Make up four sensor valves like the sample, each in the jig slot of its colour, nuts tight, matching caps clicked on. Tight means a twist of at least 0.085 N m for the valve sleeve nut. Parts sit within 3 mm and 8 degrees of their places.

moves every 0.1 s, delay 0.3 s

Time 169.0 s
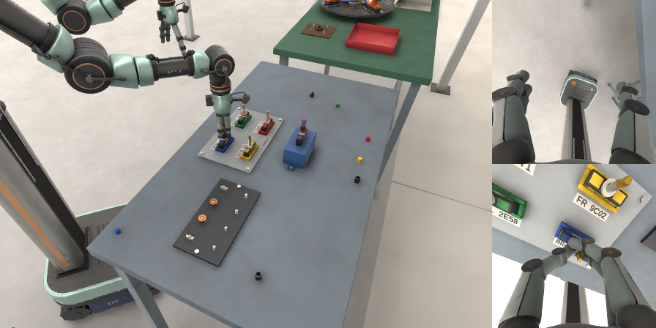C544 R483655448500600500512499401000t500492644i512500643m488513646e410582417 L431628546500600500561500421126t500575645i512426647m488426647e359591520

R499500499500516499500t500512494i500497498m500486495
R499500499501516500500t500514493i500496498m500484494
R499500499501515500500m500483493
R499500499500512500500t500515493m500482493
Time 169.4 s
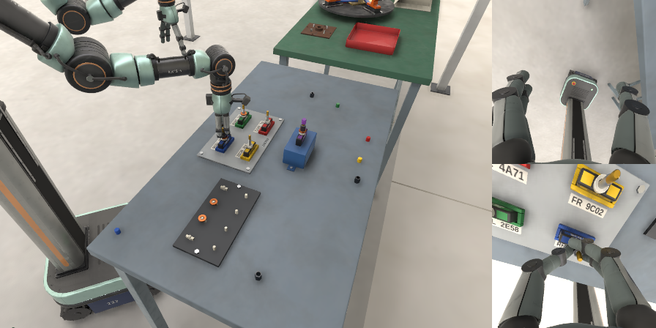C544 R483655448501600499493499400000t500492645i512500643m488514647e410582417 L431628546500600500561500421126t500575645i512426647m488426647e359591520

R499500500500508500500
R498500500500506500500
R498500499500506500500
R499500499500505500500
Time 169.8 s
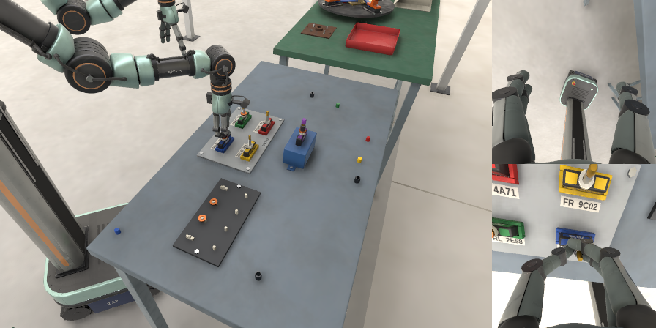C544 R483655448500600499474499403000t500492645i512499643m488514647e411582417 L431628546500600500561500421126t500575645i512426647m488426647e359591520

R499500499501505500500
R499500499501506499500
R499500499500506499500i500496497
R498501499500505500500
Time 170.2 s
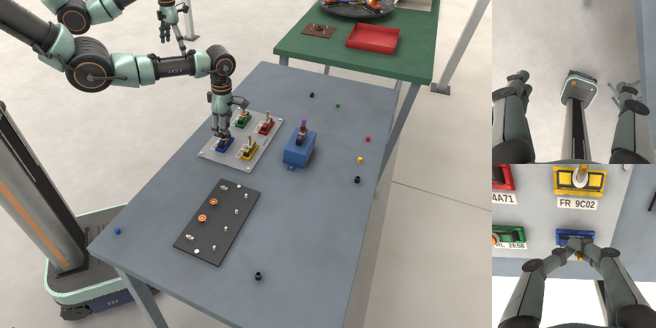C544 R483655448500600499467499405000t500492645i512499643m488514647e411582417 L431628546500600500561500421126t500575645i512426647m488426647e359591520

R499501500500505500500
R499500499500506500500
R499500499501506500500
R499500499501506500500
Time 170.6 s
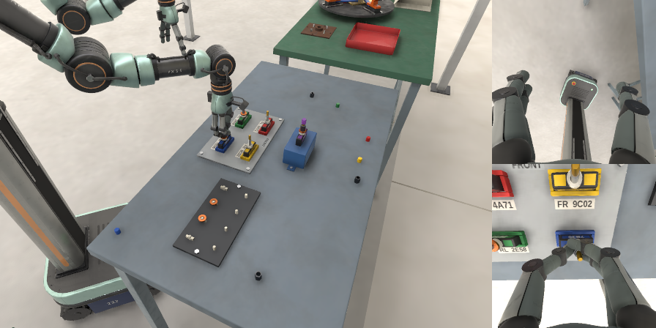C544 R483655448500600499459500409000t500492645i512498642m488514647e411582417 L431628546500600500561500421126t500575645i512426647m488426647e359591520

R498500499500505500500
R498500500500505499500
R498501500500506499500
R499500500500506500500
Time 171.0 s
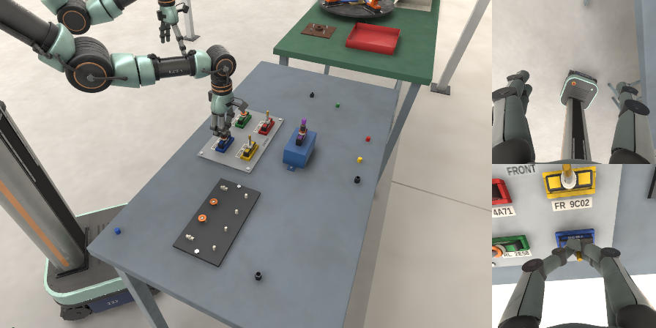C544 R483655448500600500452500412000t500492645i512498642m488514648e411582417 L431628546500600500561500421126t500575645i512426647m488426647e359591520

R499500499500506500500
R499500499501509500500
R499500499501514500500
R499500499500516500500i500497499m500480492
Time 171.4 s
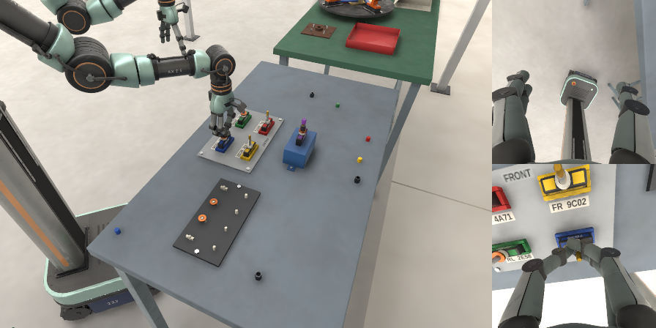C544 R483655448500600499445499416000t500492645i512498642m488514648e411582417 L431628546500600500561500421126t500575645i512426647m488426647e359591520

R500500499500516500500
R500500498500516499500
R500499498500515499500m500479491
R499500499500511500500
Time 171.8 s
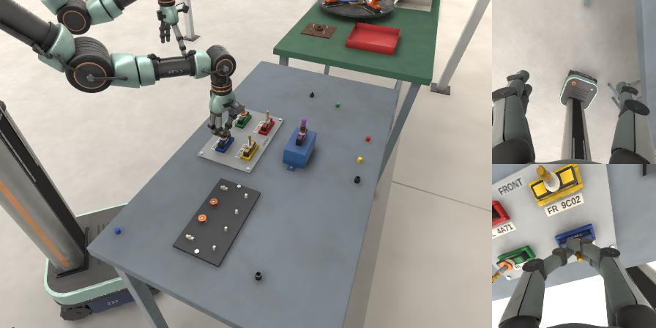C544 R483655448500600500431500427000t500493645i512497641m488514648e411582417 L431628546500600500561500421126t500575645i512426647m488426647e359591520

R500500499500507500500i500500501
Ri500499500
hold
hold
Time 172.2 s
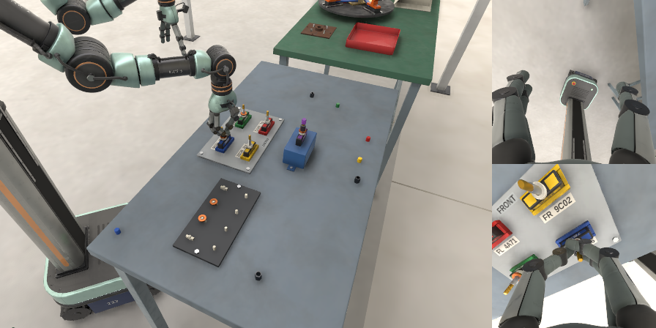C544 R483655448500600500417499444000t500493645i512496641m488515648e412582417 L431628546500600500561500421126t500575645i512426647m488426647e359591520

Rt500507497m500489496
R499500498500499499500t500501500i500500501m500499500
Rt500499500i500502500m500502500
R499500498500496500500t500497500i500503500m500503500
R498500499500480500500t500497499i500505500m500504499
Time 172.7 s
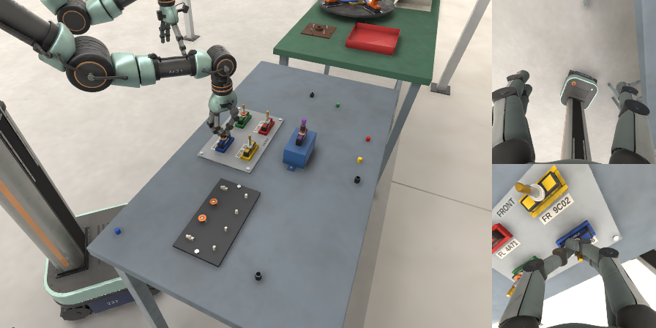C544 R483655448499600500416499446000t500493645i512496641m488515648e412582417 L431628546500600500561500421126t500575645i512426647m488426647e359591520

R498499499500464500500t500492500i500514503m500507499
R498499500500456500500t500492501i500517505m500505499
R498499500500455500500i500516504m500500499
R498499501500454500500t500497500i500510503m500496499
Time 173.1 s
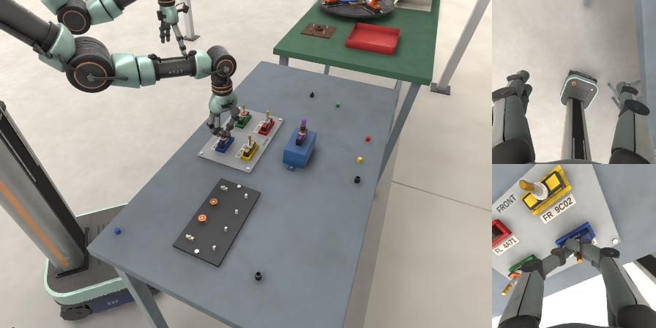C544 R483655448500600499429500429001t500490644i512497640m488519648e411582416 L431628546500600500561500421126t500575645i512426647m488426647e359591520

R498498500500454499500t500498500i500506502
R498498500500454499500
R498499499500454500500
R499499499500454500500i500501500
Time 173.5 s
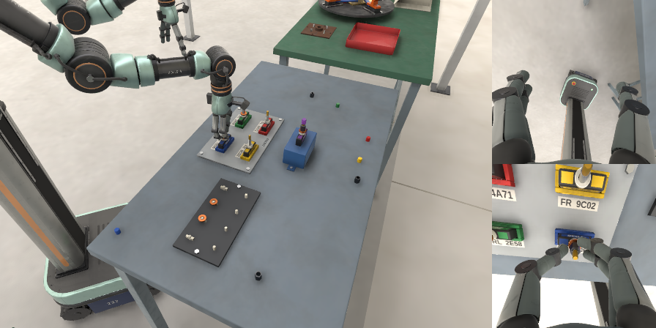C544 R483655448500600499490499400018t500482645i512515646m488520647e410582417 L431628546500600500561500421126t500575645i512426647m488426647e359591520

R499499498500454500500
R498499499500454500500
R498499499500457500500
R499499499500474500500
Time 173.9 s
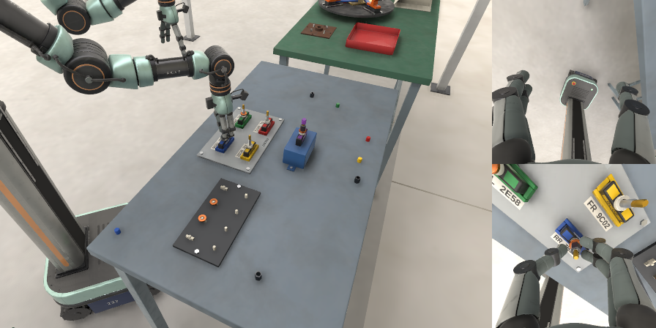C544 R483655448501600500549499413019t500481645i512517647m488518647e410583416 L431628546500600500561500421126t500575645i512426647m488426647e359591520

R499499499500491500500
hold
hold
hold
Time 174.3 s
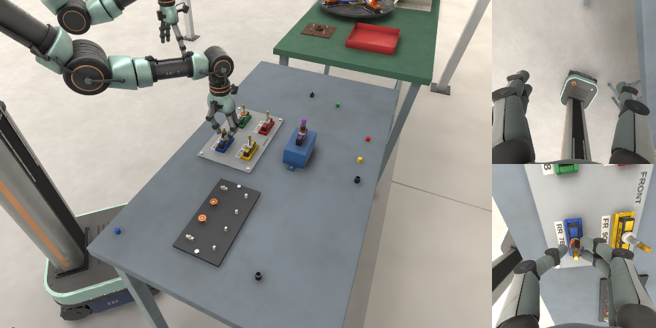C544 R482655448501600500589499453019t500481645i512517646m488518647e410583416 L431628546500600500561500421126t500575645i512426647m488426647e359591520

R499498499500498500500t500502500i500499500m500498500
R499498499500495500500t500506498i500496499m500496499
R499499499500496500500t500505500i500495500m500495500
R499499499500497500500m500496500
Rt500503501i500496500m500496500
